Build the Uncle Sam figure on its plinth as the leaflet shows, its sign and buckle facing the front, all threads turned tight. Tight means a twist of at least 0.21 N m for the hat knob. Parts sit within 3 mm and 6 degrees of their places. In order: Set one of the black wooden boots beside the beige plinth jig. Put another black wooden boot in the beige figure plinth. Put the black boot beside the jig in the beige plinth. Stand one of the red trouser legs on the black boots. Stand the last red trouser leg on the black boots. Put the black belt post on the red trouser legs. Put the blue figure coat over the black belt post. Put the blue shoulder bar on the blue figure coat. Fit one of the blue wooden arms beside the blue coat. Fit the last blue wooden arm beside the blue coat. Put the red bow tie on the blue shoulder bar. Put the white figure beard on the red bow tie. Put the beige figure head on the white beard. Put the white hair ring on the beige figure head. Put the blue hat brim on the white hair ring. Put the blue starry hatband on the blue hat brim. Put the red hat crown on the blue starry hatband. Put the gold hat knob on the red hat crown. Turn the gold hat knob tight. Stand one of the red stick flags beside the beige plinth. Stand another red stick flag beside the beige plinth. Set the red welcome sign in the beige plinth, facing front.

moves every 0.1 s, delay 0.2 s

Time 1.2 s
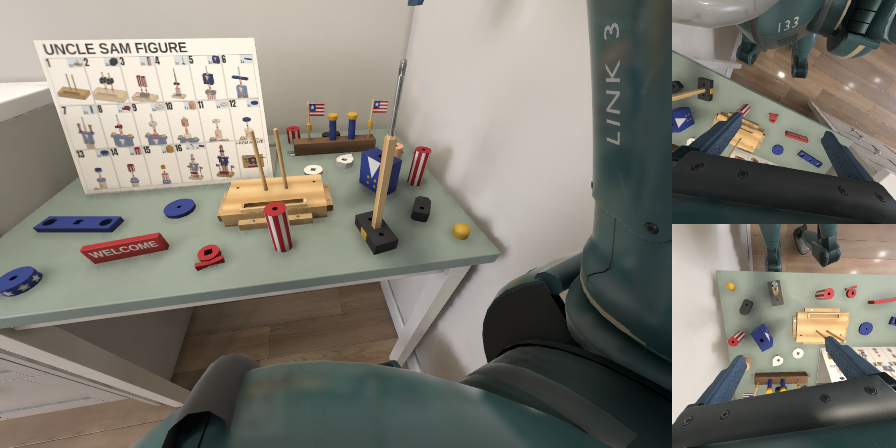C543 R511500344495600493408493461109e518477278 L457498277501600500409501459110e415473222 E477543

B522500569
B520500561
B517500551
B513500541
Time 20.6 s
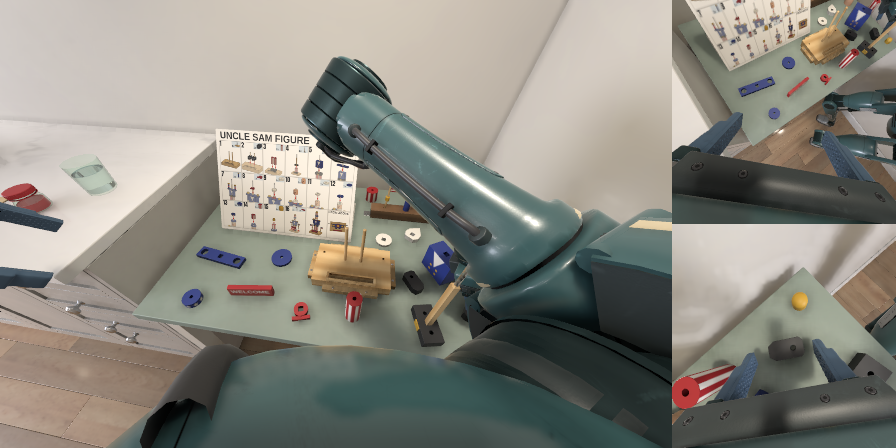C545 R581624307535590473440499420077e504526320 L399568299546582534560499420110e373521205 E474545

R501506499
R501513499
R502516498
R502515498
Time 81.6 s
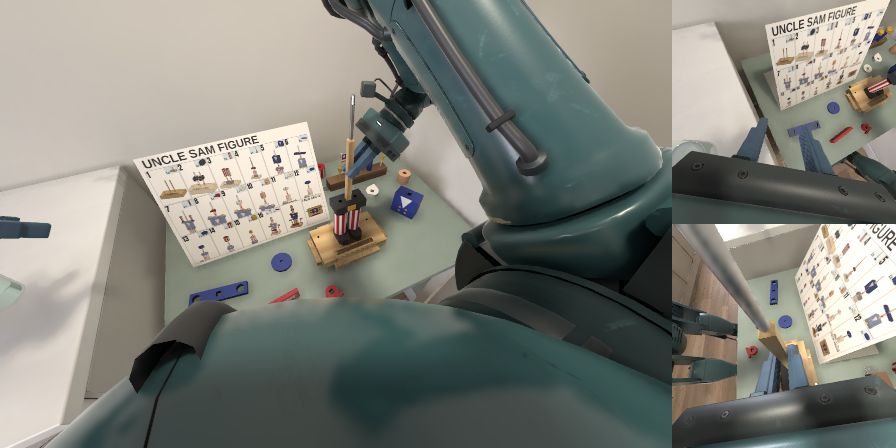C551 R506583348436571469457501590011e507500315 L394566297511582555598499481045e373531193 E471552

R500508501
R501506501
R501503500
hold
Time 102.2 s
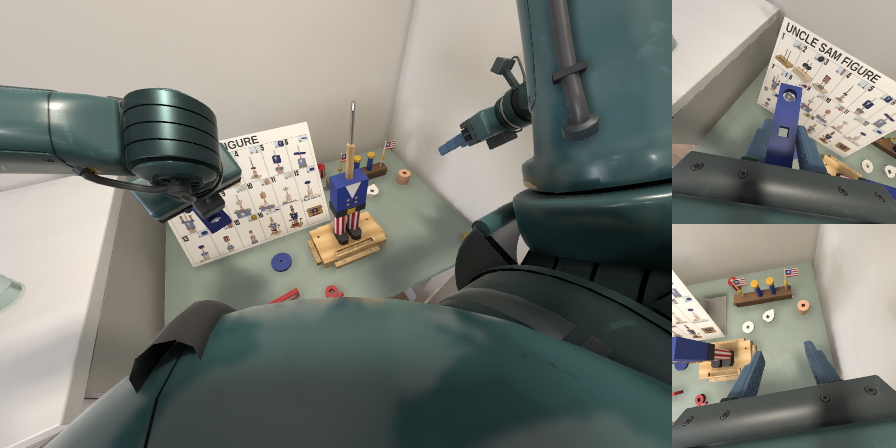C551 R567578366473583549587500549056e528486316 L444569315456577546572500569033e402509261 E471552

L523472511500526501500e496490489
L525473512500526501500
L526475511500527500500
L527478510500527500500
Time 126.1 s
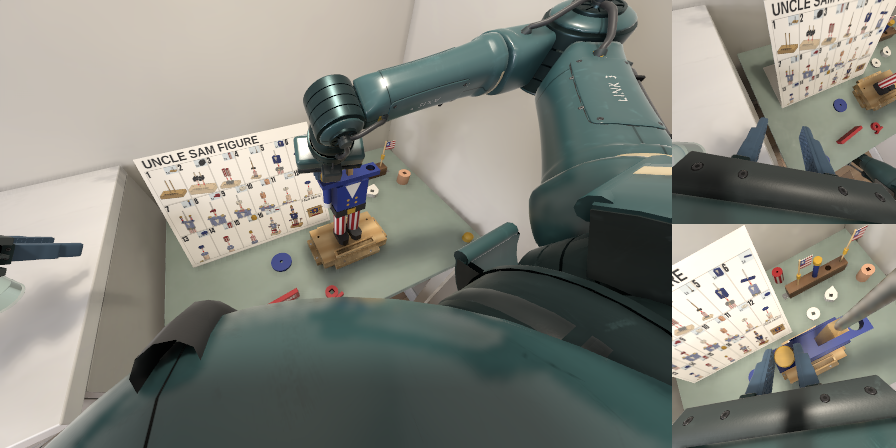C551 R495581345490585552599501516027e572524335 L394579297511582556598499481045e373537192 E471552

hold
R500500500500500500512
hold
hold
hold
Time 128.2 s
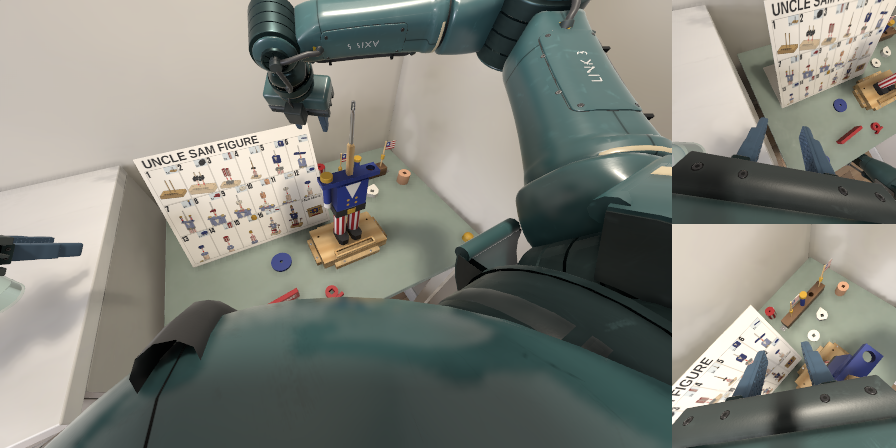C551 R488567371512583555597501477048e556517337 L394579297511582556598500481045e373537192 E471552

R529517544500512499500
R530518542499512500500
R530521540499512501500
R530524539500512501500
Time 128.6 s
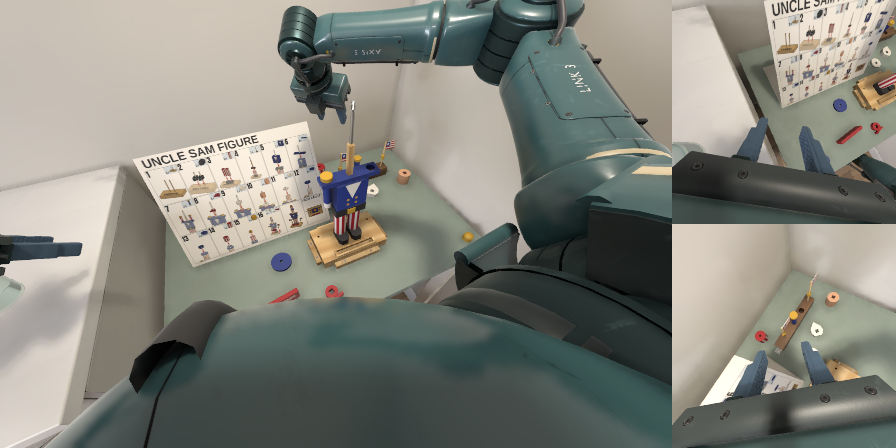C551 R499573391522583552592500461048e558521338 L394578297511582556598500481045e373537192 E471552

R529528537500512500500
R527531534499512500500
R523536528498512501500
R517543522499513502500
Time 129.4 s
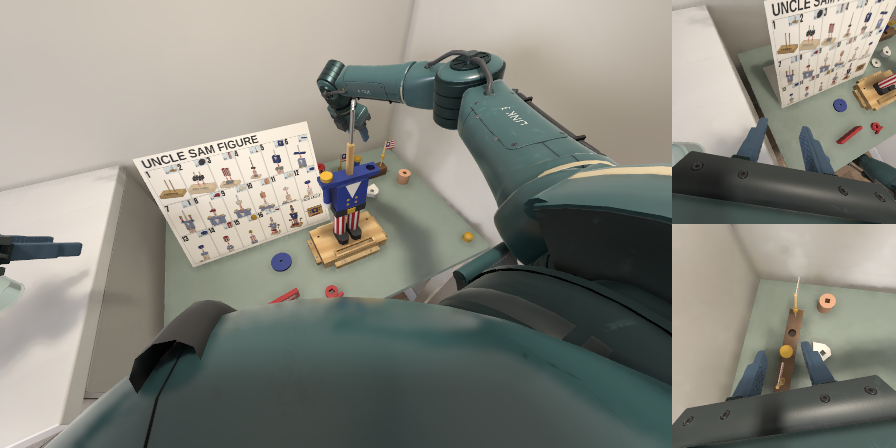C551 R517602415536585538573500432048e549538340 L394578297511582556598500481045e373537192 E471552

R500517502
R500507501
hold
hold
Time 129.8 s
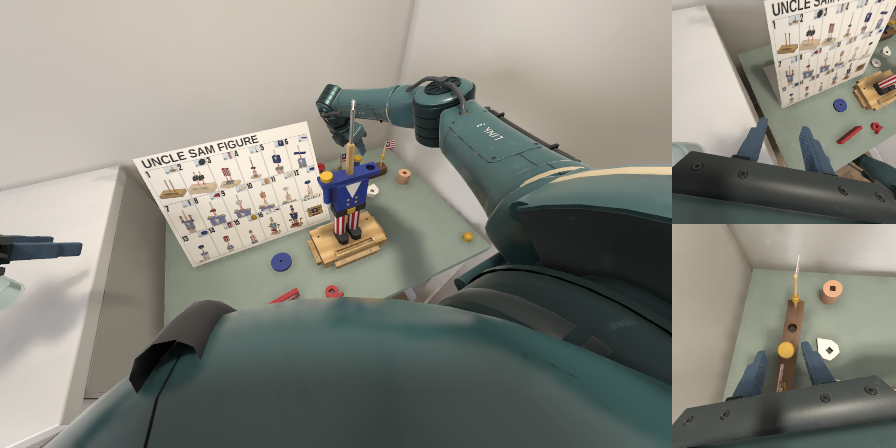C551 R517613416537585537571500430048e543546340 L394578297511582556598500481045e373537192 E471552

hold
R501507501
R502513502
R503516502500499501500
R503514503
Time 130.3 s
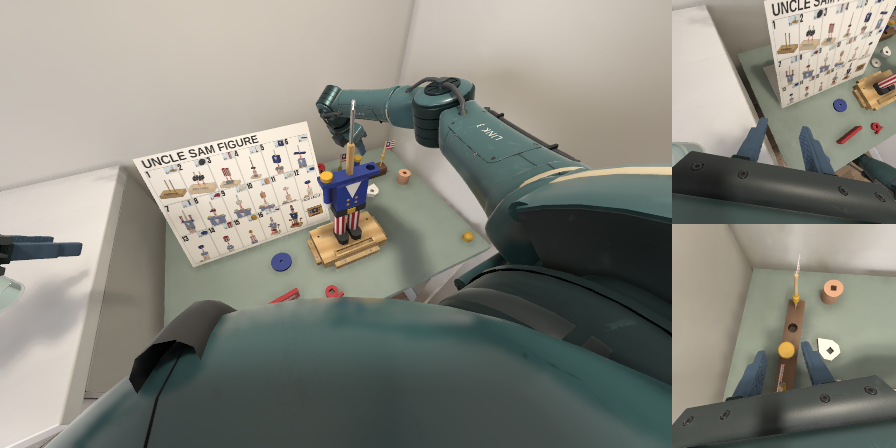C551 R517613416537585537571500430048e543546340 L394578297511582556598500481045e373537192 E471552

R503511502
R501509502
R501507501
R501505501
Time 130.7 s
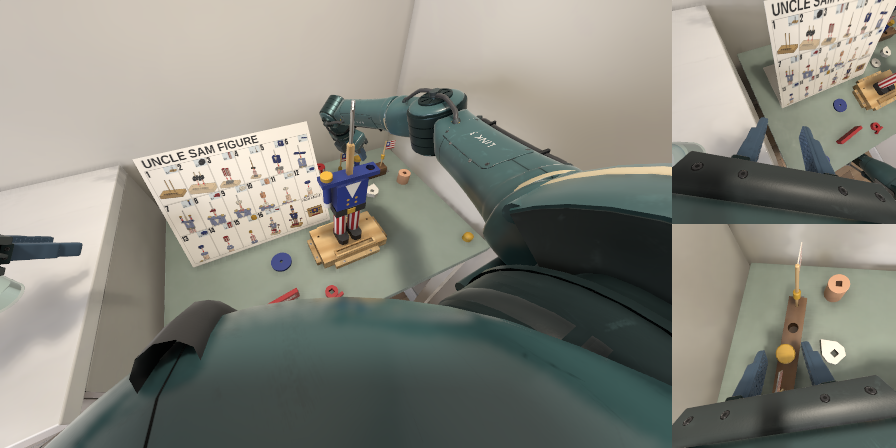C551 R518619417536586537572500430048e542550339 L394578297511582556598500481045e373537192 E471552

hold
hold
hold
R500500500500500500460
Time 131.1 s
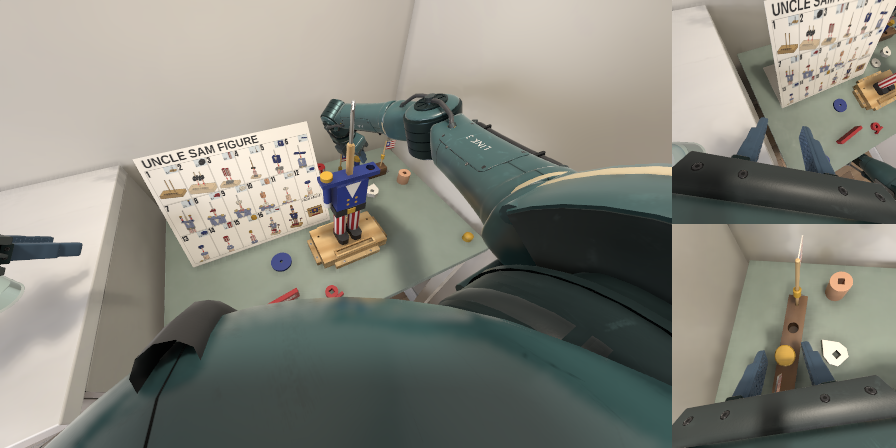C551 R518621417536586537572500430048e541551339 L394578297511582556598500481045e373537192 E471552

R500500500500500500460
R500500500500500500460
R500500500500500500464
hold
hold
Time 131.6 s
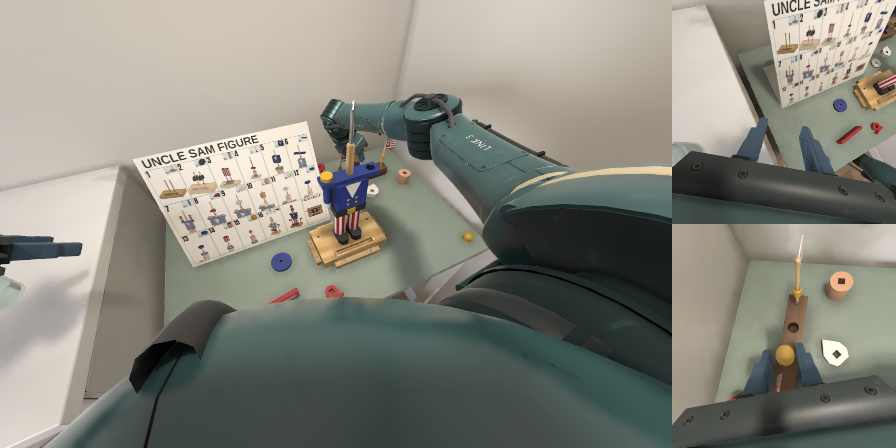C551 R518621417536586537572500430027e541551339 L394578297511582556598500481045e373537192 E471552

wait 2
R500494500
R500487500
R500482500
R500481500
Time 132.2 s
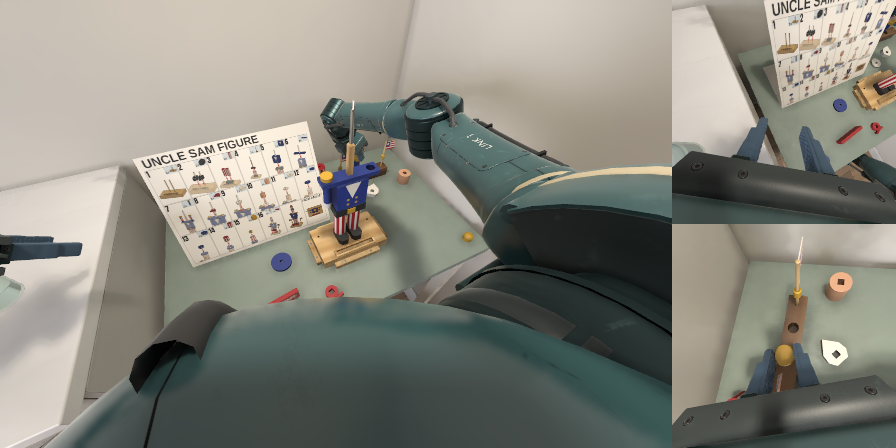C551 R518620417536586538572500430026e541551339 L394578297511582556598500481045e373537192 E471552

R501481500e505486502
R503479499
R507474497500499500500
R513468495500497500500
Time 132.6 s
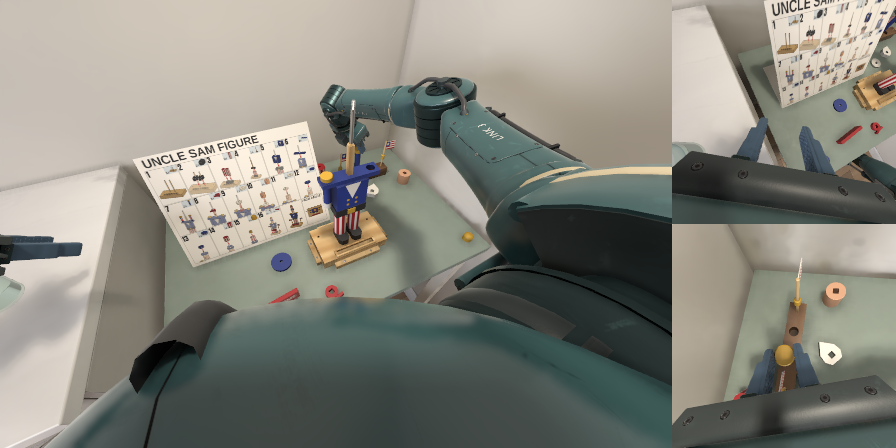C551 R519612417536585538572501431026e544546340 L394578297511582556598500481045e373537192 E471552

R520460492500494500500
R525456488499491500500
R526455484499490500500
R525456481500489499500
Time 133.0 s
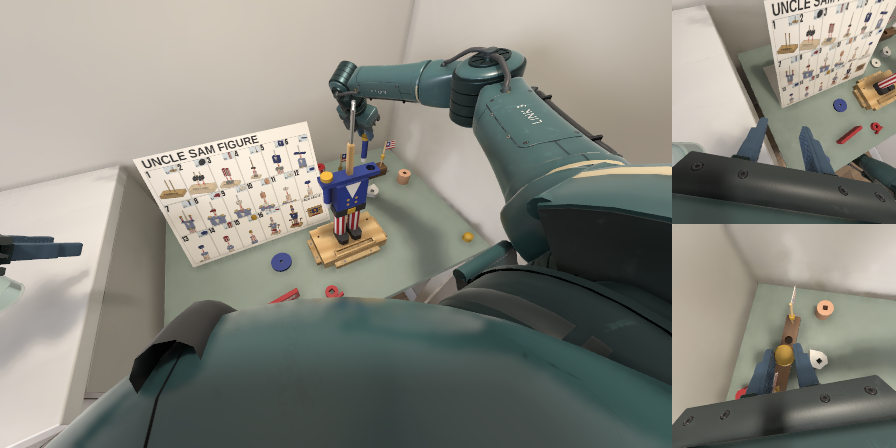C551 R525597415533585540576501435026e555537340 L394579297511582556598499481045e373537192 E471552

R523458477500488499500
R522460473500488500500
R519463468499487500500
R515465464499486500500
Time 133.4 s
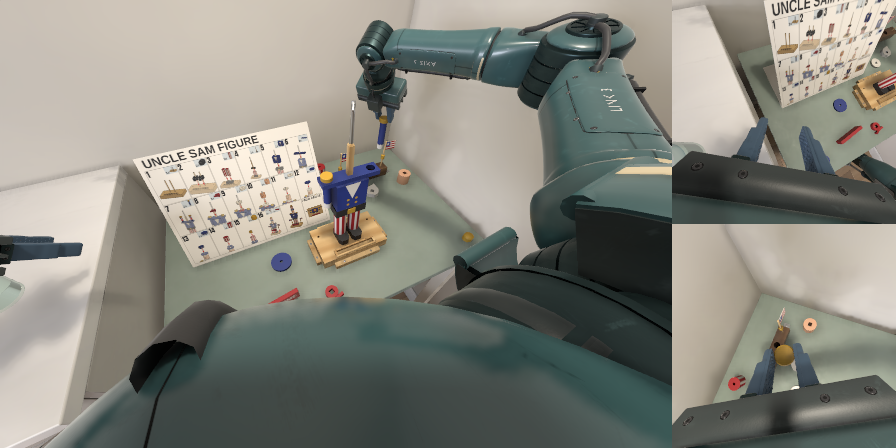C551 R535579407527585546586500449026e576528335 L394579297511582556598499481045e373537192 E471552

R509469461500485500500e536497476
R505473457500485500500e532499476
R500478454499485499500
R495481452499485499500
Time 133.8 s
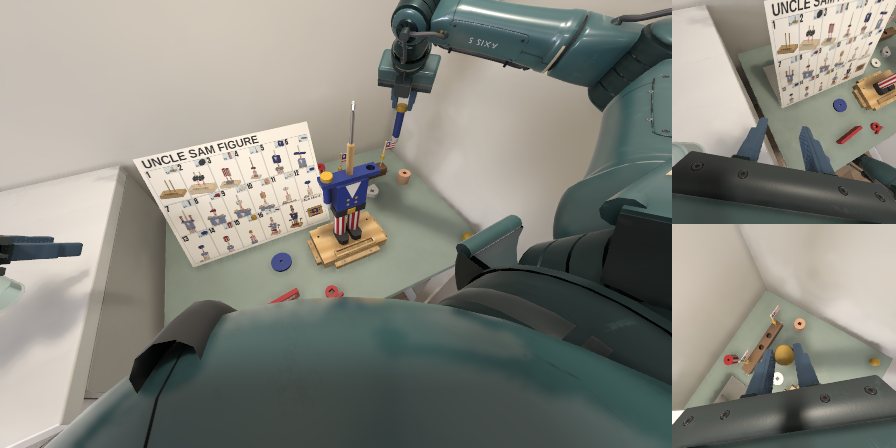C551 R541565391517585551595501467026e594526325 L394579297511582556598499481045e373537192 E471552

R490485451499486500500
R485488450499486500500
R480492450500486500500
R477494451500486500500
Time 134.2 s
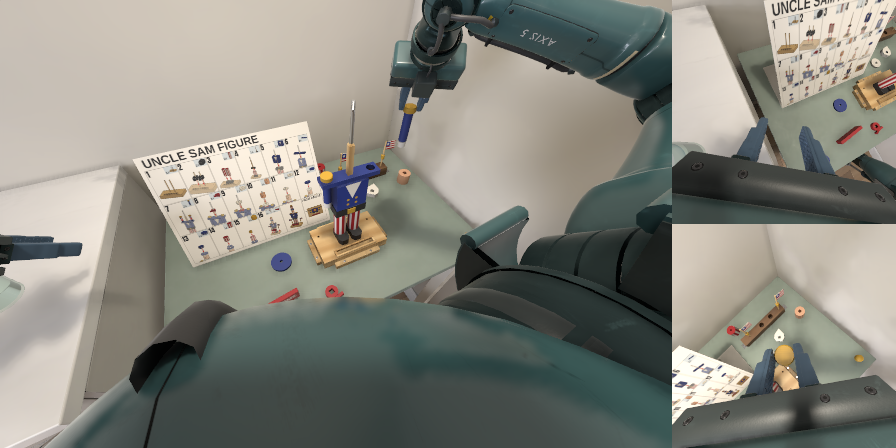C551 R539557371506584553599500488026e603528317 L394578297511582556598499481045e373537192 E471552

R473497454499487500500
R471499458499488500500e492487506
R472502468499490499500
R477503480499493500500
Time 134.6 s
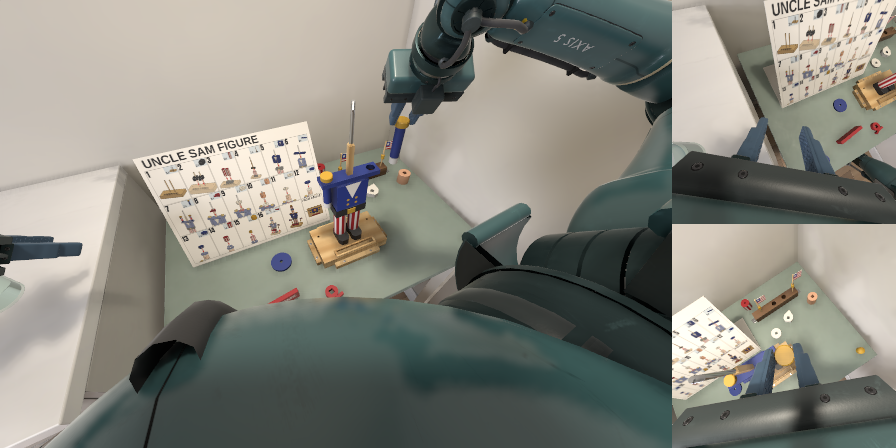C551 R529555351496584554600500507026e605527315 L394578297511582556598500481045e373537192 E471552

R485504494
R492504504
R497503507
R498501505
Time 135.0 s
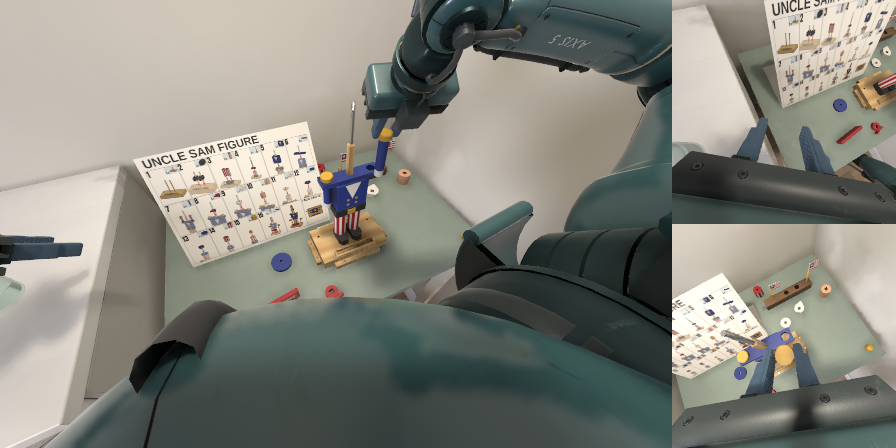C551 R522556344492585553599500515026e600523319 L394579297511582556598500481045e373537192 E471552

hold
R500500501
hold
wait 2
R499501509
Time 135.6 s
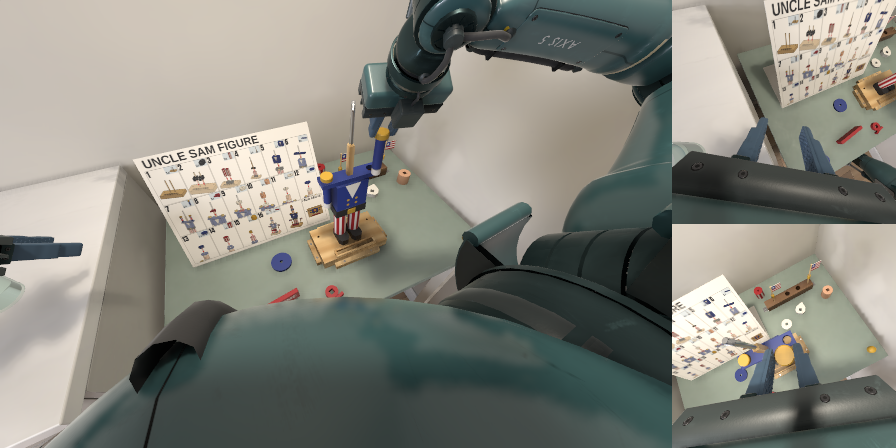C551 R521557346492585553599500515026e600523319 L394579297511582556598500481045e373537192 E471552

R498501518
R497503522500499499500
R497504521
R498506514500500500500
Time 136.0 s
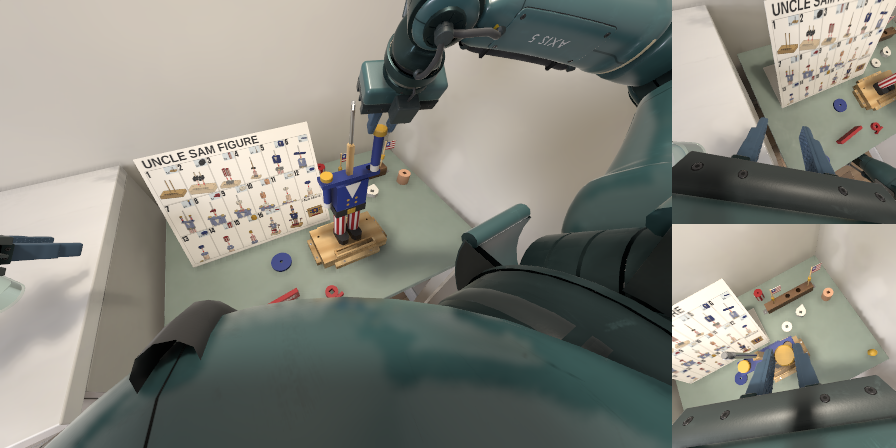C551 R520557351492585552599500515026e599523320 L394579297511582556598500481045e373537192 E471552

R499507506
R500507501
R500507500
R500505500
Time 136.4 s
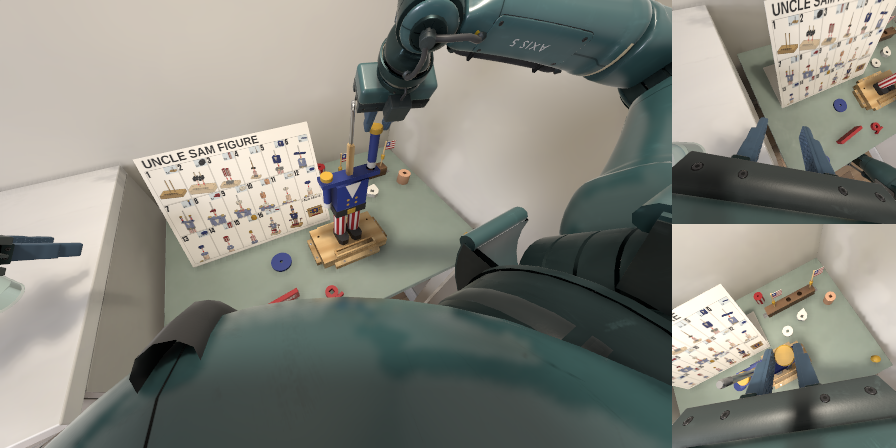C551 R519560356492585552599500516026e598524321 L394579297511582556598500481045e373537192 E471552

hold
hold
hold
hold
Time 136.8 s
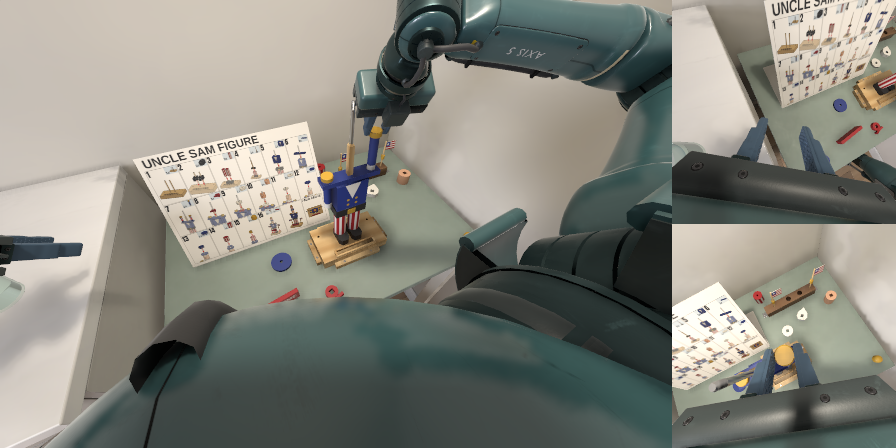C551 R519561356492585552599500516026e598525321 L394579297511582556598500481045e373537192 E471552

R500509500
R500519500
R501529500
R501533500499500500500e501508500
R500532500e502505500
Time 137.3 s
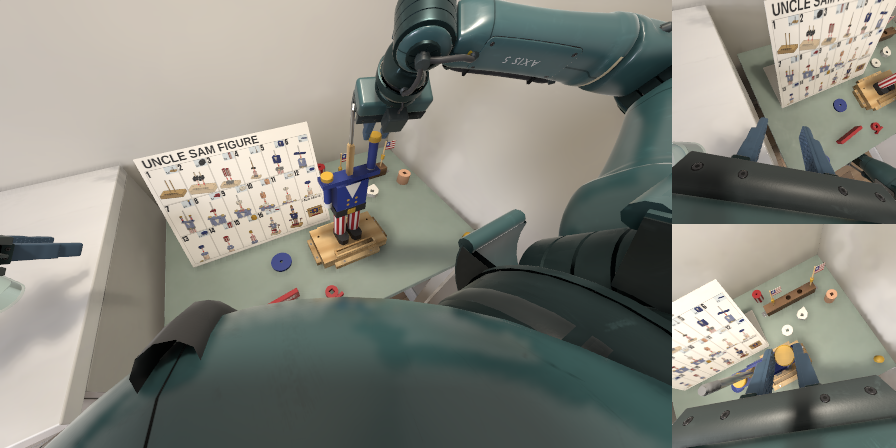C551 R519565356492585552599500516026e598526321 L394579297511582556598500481045e373537192 E471552

R500526500
R500519500
R500512500
R500506500
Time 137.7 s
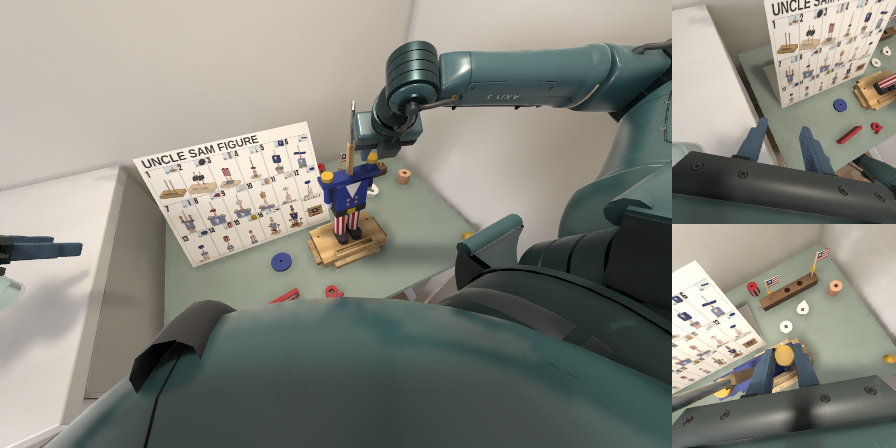C551 R520578356492585551599500516026e599529321 L394578297511582556598499481045e373537192 E471552

R500502500
hold
hold
R500500500500500500512
hold
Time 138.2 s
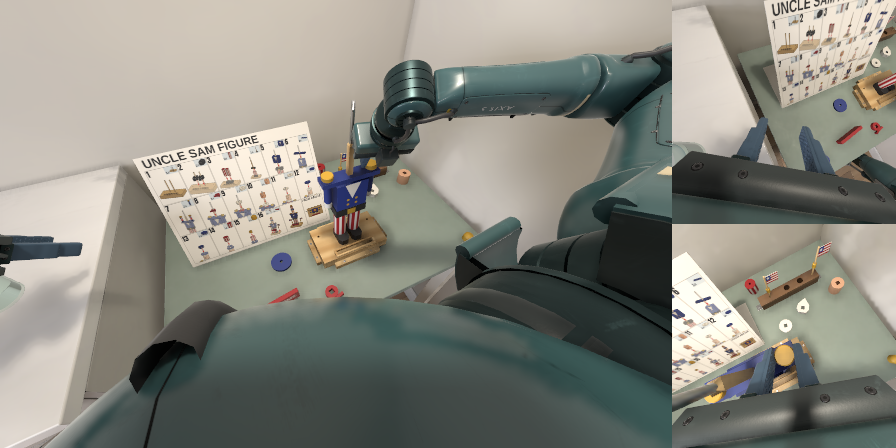C551 R520581356492585552599500516026e599530321 L394578297511582556598500481045e373537192 E471552

hold
hold
R500497498 L505500500
R501490494 L514499501e500495505
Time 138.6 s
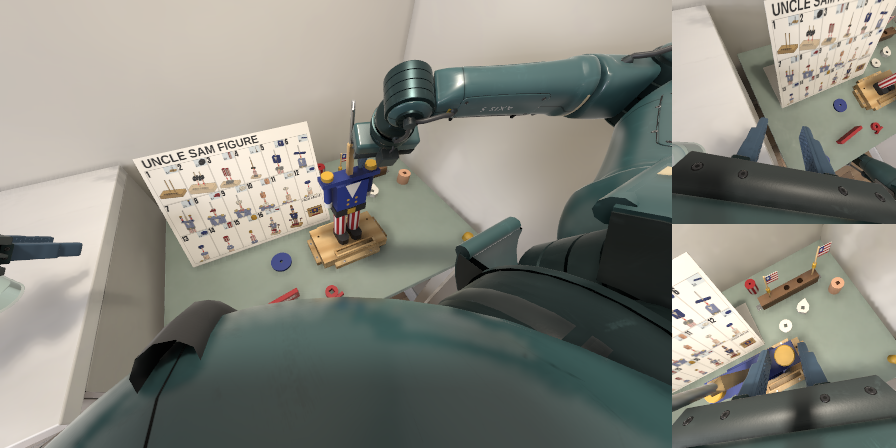C551 R520581356492585552599500516038e599530321 L394578297511582556598500481045e373537192 E471552

R502483490 L527499502
R502479488 L539498502
R505481492 L549500502500499500516
R511484502500502500500 L555501503
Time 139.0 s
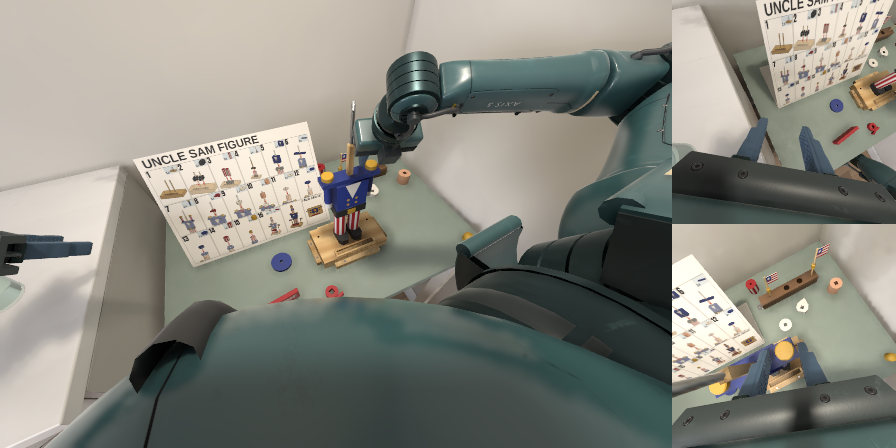C551 R520577354492585552599500516038e600529321 L399578297511582556598500481045e373536194 E471552

R521489515500505500500 L557503504
R530494527501507500500 L557504504e501493545
R535500535502508500500 L557507503500501500500
R537503539503509500500 L557509503
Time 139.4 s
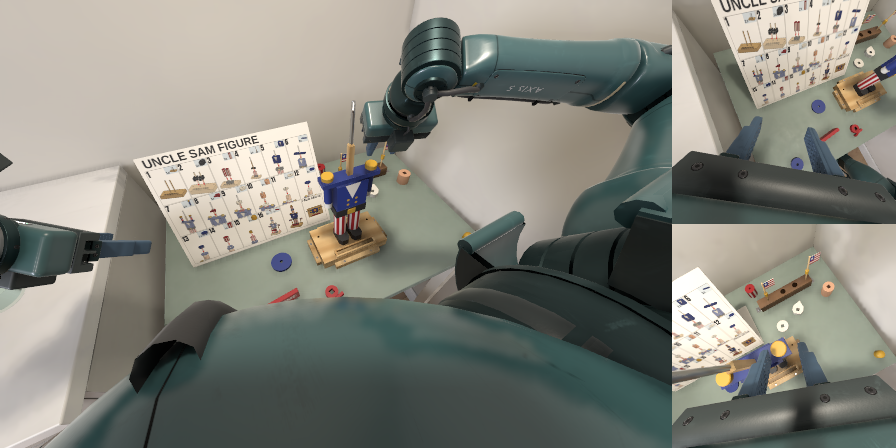C551 R525570354494585552599500513038e603529318 L421579298511582556598500481061e372535206 E471552

R536507538503510500500 L556513503500503499500
R533511533503511500500 L554515503501506499500e517504553
R526515525502509500500 L552519502501509499500
R516515516502505500500 L550521502502511499500
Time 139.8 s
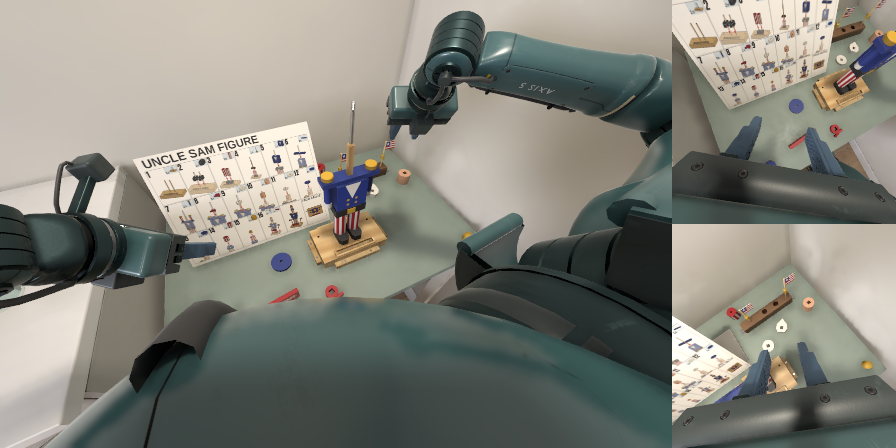C551 R539571370500583555600500500038e609534312 L445582300512582556598500479061e375534229 E471552

R508511508 L548525502502513499500
R503505502 L546528501502514499500
L543531501502514499500e521524528
L540534501502515499500e521524523
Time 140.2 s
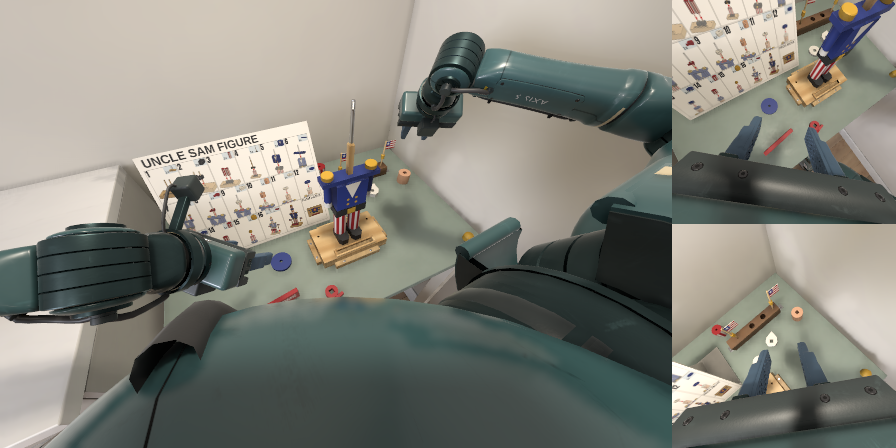C551 R547577377505582557600500491038e610536310 L466591301521581555594500465061e383539248 E471552

L536537501502515499500e520525518
L533540500502515498500
L529542500501515498500
L526544500501515499500
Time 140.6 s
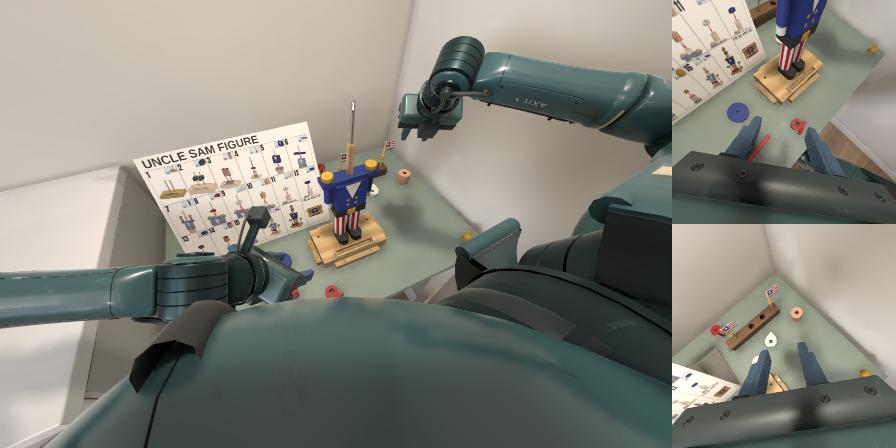C551 R547577377505582557600500491038e611536310 L484605301533579551584500446061e392550258 E471552

L521545500502514499500e514522505
L517544500501511498500
L512537502501507499500
L507527503
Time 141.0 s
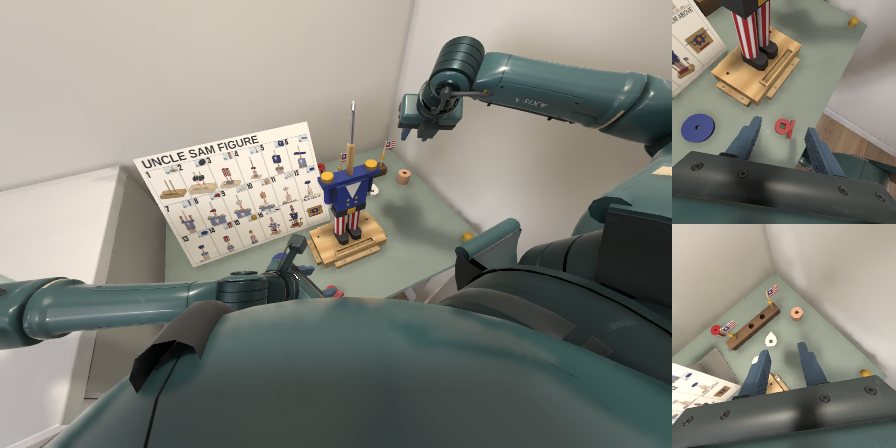C551 R547577377505582557600500491038e611536310 L495624301545577545571500429061e399561261 E471552

L503516502500501500500
L501507501
hold
hold
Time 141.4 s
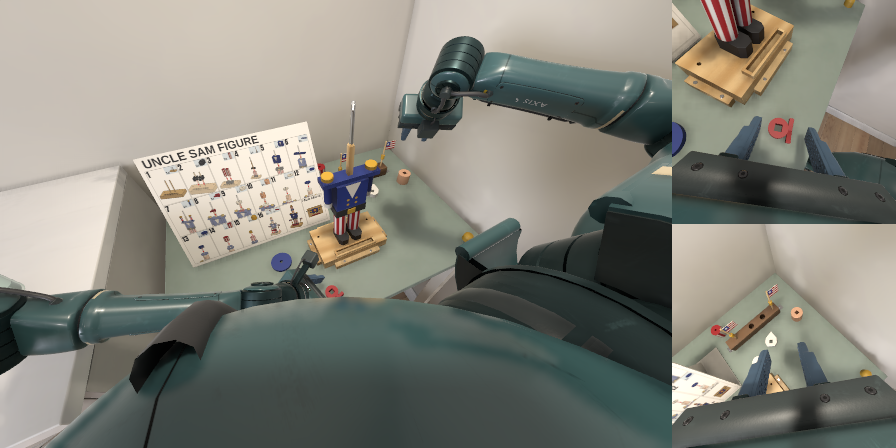C551 R547577377505582557600500491038e611536310 L499636302549576542566500425061e402569261 E471552

hold
L501506502
L502512504
L503515504500501500500
L503514503
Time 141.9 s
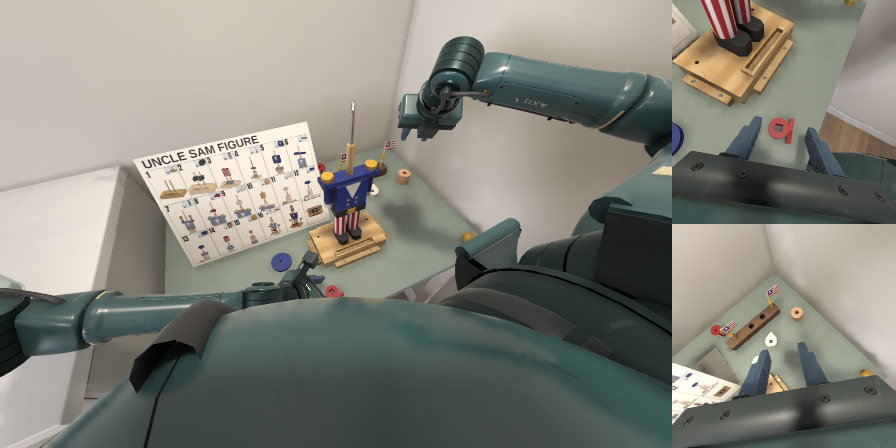C551 R547577377505582557600500491038e611536310 L499637302549576542566500425061e403570261 E471552

L503512502e505505501
L502509501e504504501
L501507501e503503500
L501505501e502503500
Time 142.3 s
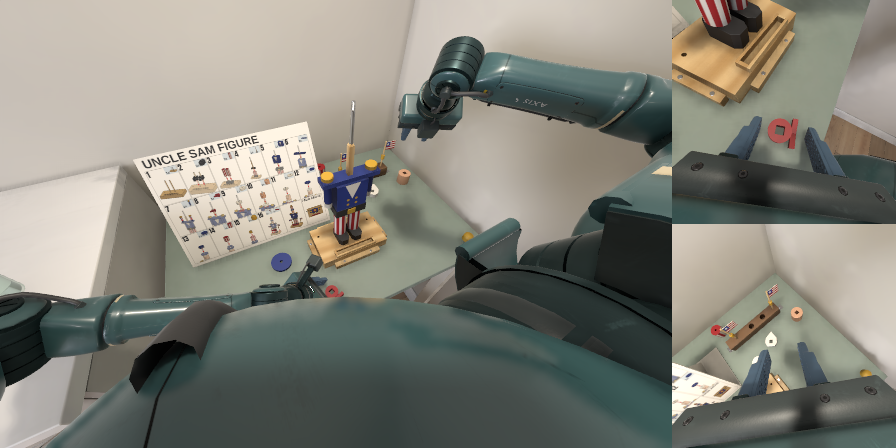C551 R547577377505582557600500491038e611536310 L500643304549576542565499424061e405573261 E471552

Le501501500
hold
L500500500500500500460
L500500500500500500460
